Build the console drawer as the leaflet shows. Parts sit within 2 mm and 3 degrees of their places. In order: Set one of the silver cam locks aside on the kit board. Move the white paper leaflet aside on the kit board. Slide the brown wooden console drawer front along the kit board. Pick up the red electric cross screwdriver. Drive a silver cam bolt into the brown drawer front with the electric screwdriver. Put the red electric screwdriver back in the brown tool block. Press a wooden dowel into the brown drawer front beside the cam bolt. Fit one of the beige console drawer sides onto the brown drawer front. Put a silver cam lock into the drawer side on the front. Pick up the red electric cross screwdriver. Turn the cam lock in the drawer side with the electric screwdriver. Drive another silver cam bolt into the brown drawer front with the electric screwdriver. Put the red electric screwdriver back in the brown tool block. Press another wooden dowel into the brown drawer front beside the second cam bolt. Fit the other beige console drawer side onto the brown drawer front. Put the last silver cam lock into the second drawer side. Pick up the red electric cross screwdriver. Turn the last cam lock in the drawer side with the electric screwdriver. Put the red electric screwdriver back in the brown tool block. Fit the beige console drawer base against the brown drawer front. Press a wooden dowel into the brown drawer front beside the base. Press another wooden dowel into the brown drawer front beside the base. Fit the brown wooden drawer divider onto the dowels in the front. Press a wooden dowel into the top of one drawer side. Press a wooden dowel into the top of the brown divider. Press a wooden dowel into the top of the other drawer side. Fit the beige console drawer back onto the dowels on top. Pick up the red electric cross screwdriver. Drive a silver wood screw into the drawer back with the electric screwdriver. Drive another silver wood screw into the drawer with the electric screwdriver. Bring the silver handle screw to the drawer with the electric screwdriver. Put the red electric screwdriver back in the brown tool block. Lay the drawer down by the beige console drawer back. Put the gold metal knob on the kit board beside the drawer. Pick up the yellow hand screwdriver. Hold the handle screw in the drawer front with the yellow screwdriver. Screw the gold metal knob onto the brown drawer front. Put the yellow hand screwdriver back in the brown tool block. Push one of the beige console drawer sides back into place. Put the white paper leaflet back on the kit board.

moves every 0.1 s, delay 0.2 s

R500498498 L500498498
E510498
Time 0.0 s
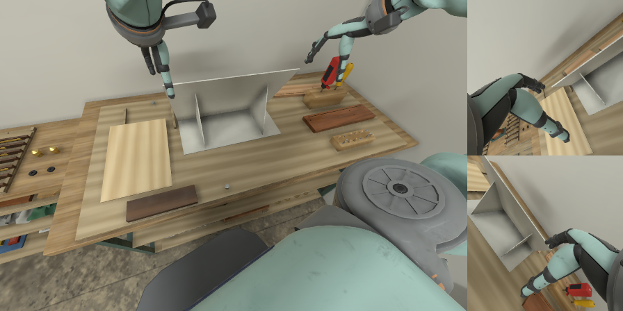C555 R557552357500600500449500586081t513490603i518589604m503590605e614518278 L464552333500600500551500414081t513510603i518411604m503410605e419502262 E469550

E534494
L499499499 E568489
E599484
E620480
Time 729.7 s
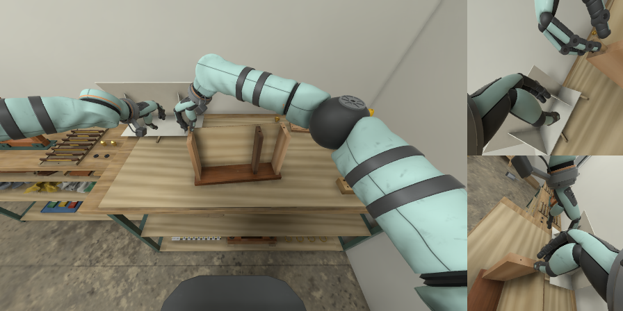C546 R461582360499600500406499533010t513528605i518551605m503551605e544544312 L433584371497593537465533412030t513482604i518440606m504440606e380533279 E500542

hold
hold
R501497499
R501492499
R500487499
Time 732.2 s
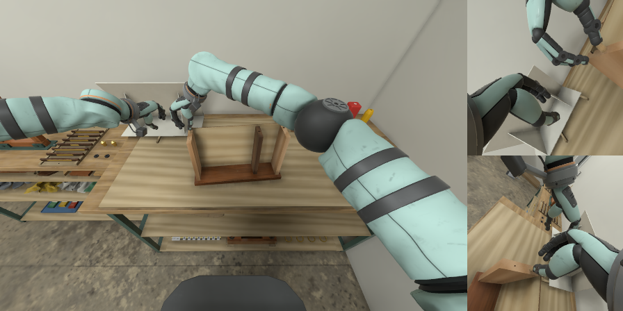C546 R458582362500600500406500533017t512525605i518554605m503554605e537545311 L433584372497593537465534413030t513482604i518440606m504440606e379533280 E500542

R501509499t502500500
hold
R500507500
R500507500
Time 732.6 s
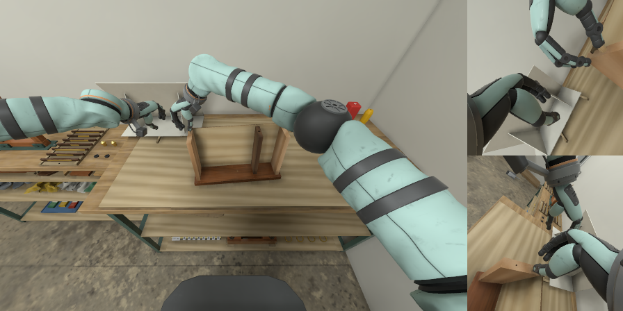C546 R458584362500600500406500533016t512526604i518554605m503554605e537545311 L433584372497593537465534413030t513482604i518440606m504440606e379533281 E500542

hold
Rt503499501
hold
R500509500
R500511500
R501511499t503499501
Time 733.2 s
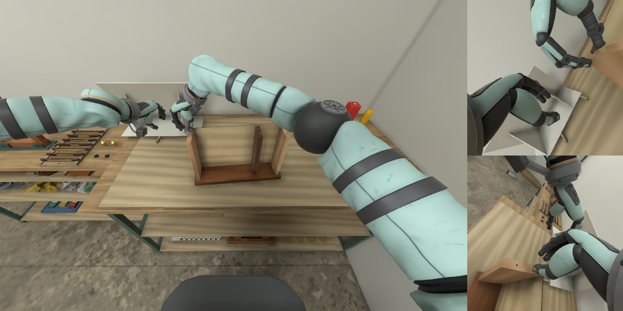C546 R458584362500600500406500533017t512525604i518554605m503554605e536546311 L433584372497593537465534413030t513482604i518440606m504440606e379533281 E500542

R500512500t503498501
hold
R500513500t504497501
hold
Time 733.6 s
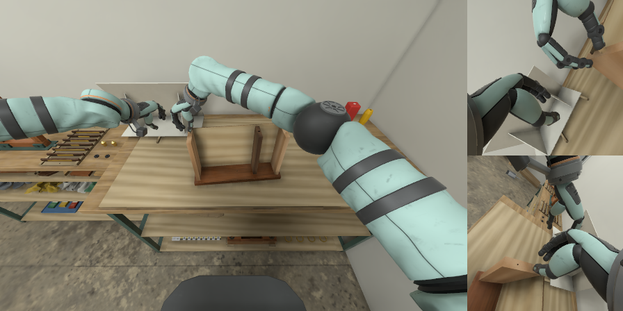C546 R457584363500600500406500533016t512526604i518554605m503554605e536546312 L433584372497593537465534413030t513482604i518440606m504440606e379533281 E500542

Rt505496501
hold
Rt505495502
R499510500
R499499500t505494502
R503486500t503495502i500499500
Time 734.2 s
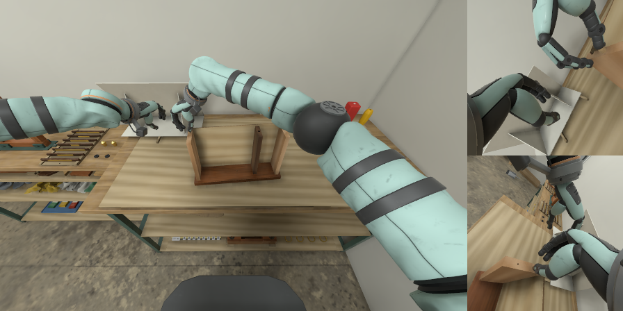C546 R458584363501600500406501533016t512526603i518554605m503554605e536546311 L433584372497593537465534413030t513482604i518440606m504440606e379533281 E500542

R518478498500502501500t501502500i500496499m500498500
R537477494500504501500t498503500i500499500m500499500
R550484492500505501500
R555490492500506501500m500501500e556493501
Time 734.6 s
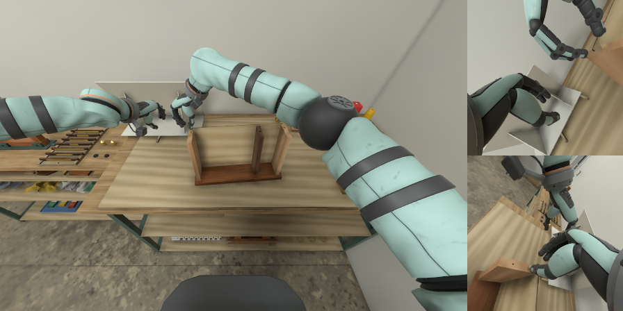C547 R461580362501600500406501535019t515522605i518553605m503554605e542543310 L433585371497593537465533412030t513482604i518440606m504440606e380533279 E500542

R555495493500507500500t499500500
R554496494499506500500
R553496495499506500500
R554495494499506499500
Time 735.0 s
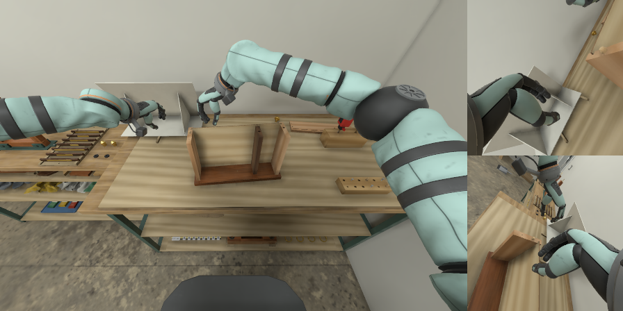C546 R482575360499600501410499543016t513525605i518553605m503554605e566540312 L433584371497593537465534413030t513482604i518440606m504440606e379533280 E500542

R555495493499506499500
R555495494499506500500
R555496494499506500500
R555496494499506500500e537496476
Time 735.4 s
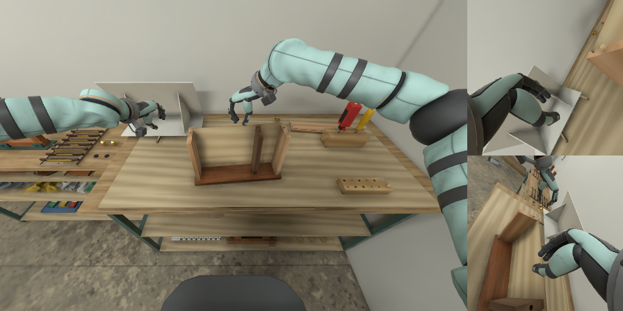C546 R506573357500600501414499551016t513525605i518553605m503554605e587539306 L433584371497593537465534413030t513482604i518440606m504440606e379533279 E500542

R554499494500506499500
R554501494500507499500
R553505494499507500500
R552509494499506500500
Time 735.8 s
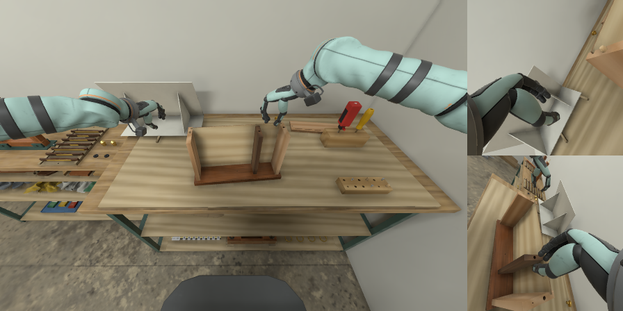C546 R529572355499600501419499559016t513525605i518553605m503554605e604537295 L433584371497593537465533412030t513482604i518440606m504440606e379533279 E500542

R551514494500505500500
R550518494500505499500
R548521495499506499500
R546523495500506500500
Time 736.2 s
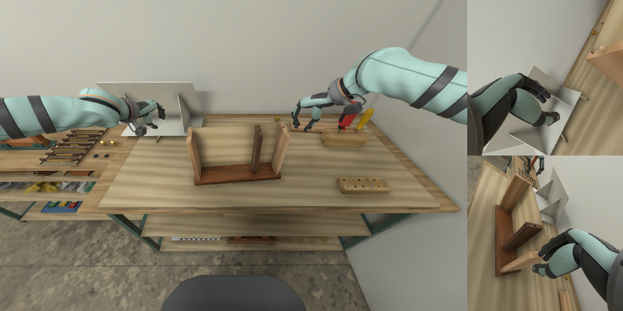C546 R555578353499600501426499567016t513525605i518553605m503554605e619540279 L433584371497593537465534413030t513482604i518440606m504440606e379533280 E500542

R545524495500505500500
R546524495500505499500
R546524495500506499500
R545525494500506500500
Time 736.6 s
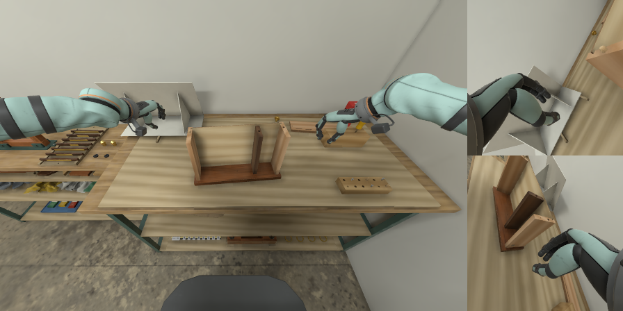C546 R573587351499600500431499572016t513525605i518553605m503554605e624542271 L433584371497593537465534413030t513482604i518440606m504440606e379533280 E500542

R545525494500505500500e505502488
R545524495500505500500
R546524495500506499500
R545525495500506499500
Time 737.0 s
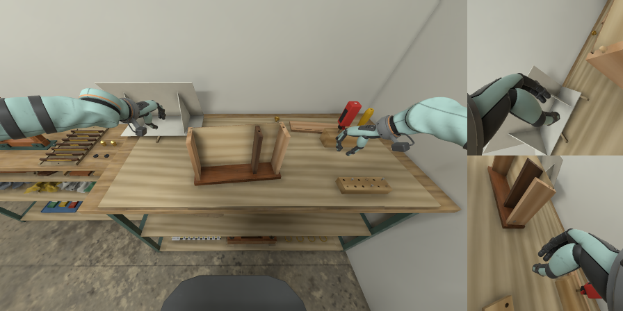C546 R593599350499600500437499578016t513525605i518553605m503554605e627543263 L433584371497593537465533413030t513482604i518440606m504440606e379533280 E500542

R545525495500505499500
R545525494500505500500
R542524494500505500500
R536524495500505499500
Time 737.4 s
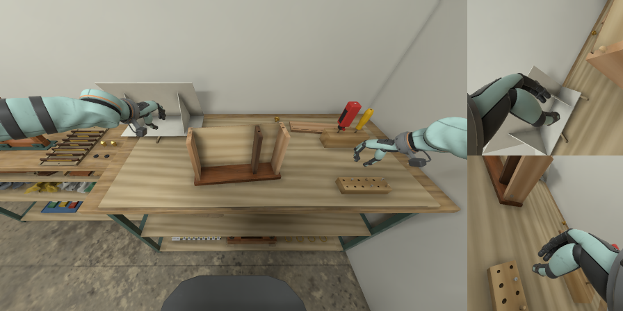C546 R613611348499600500444499583016t513525605i518553605m503554605e629547260 L433584372497593537465533412030t513482604i518440606m504440606e379533280 E500542

R523523497
R509520498
R501512499
hold
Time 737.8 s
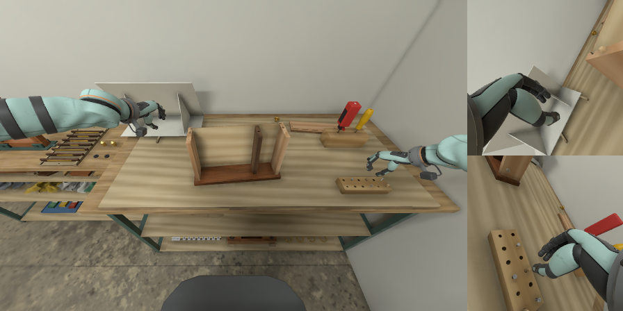C546 R629622346499600500449499586016t513525605i518553605m503554605e629554260 L433584372497593537465533412030t513482604i518440606m504440606e379533280 E500542

hold
hold
hold
hold
